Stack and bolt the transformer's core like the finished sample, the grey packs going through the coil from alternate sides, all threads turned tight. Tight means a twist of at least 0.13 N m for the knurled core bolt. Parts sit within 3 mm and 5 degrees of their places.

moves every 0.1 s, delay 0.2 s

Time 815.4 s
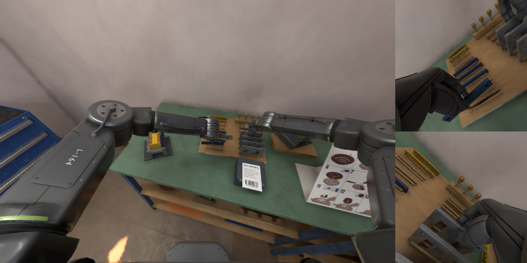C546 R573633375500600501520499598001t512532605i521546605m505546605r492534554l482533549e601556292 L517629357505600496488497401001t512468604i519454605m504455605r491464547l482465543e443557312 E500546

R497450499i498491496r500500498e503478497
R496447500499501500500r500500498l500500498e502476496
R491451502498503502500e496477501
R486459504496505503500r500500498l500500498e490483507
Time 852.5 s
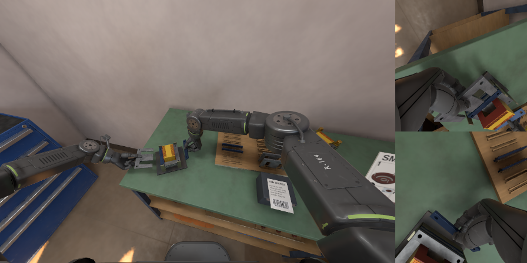C546 R484635352432572487570570514001t512532604i520545606m504546604r492535547l482535543e556565311 L430636338598508517508400502000t514468604i520455605m507455605r491464547l482465543e377569267 E500546

hold
hold
Lt502483493i498508497m498509495
L501497498
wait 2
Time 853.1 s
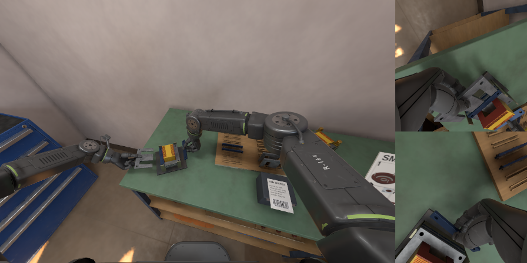C546 R483635351431571487570570513001t512532604i520545606m504546604r492535547l482535543e556565311 L430636338598508517508400502000t514468604i520455605m506455605r491464547l482465543e377569267 E500546

hold
hold
R500499499 L503499499501500499500
R498500498 L504500499502500498500
R495500498499500500500 L506501500503499497500
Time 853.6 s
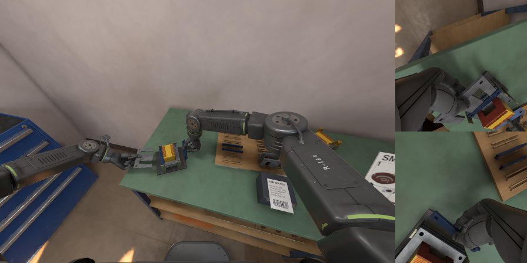C546 R483635351431571487570570513001t512532604i520545606m504546604r492535547l482535543e556565311 L430635338598508517508400502000t514468604i520454606m506455605r491464547l482465543e377569266 E500546

R494500498498499500500 L507502500503499496500
R494500498 L507502500504499496500
R494500498498499501500 L507503500504499496500
R494500498 L507503500504499496500
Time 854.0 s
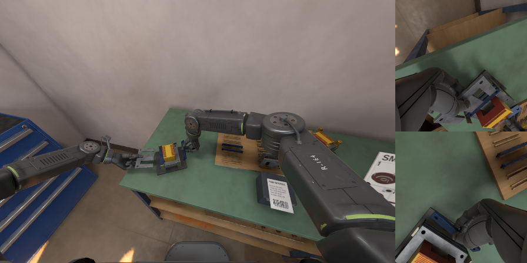C546 R482635351431571486570571512001t512532604i520545606m504546604r492535547l482535543e554566311 L431636339598505518505400499000t514468604i520454606m506455604r491464547l482465543e377570266 E500546

R494500498498499501500 L507502500504499495500t501483493i499509496m499508496
R495500498 L507502500503499496500e503512499
R495500498 L507501500503499497500e503512499
R496499497 L507501500i498507497e503510499
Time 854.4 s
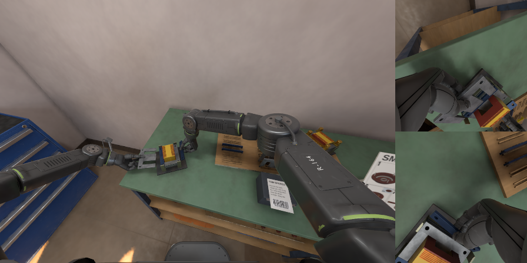C546 R479636351431570483569571511001t512532604i520545606m504546604r492535547l482535543e552567311 L433637339598499519500400495000t514468604i520454606m506455604r491464547l482465543e378572266 E500546

R497499497 L507499500e503508502
R498499496 L506499501
R498500496 L505498501
R498500496 L504499501
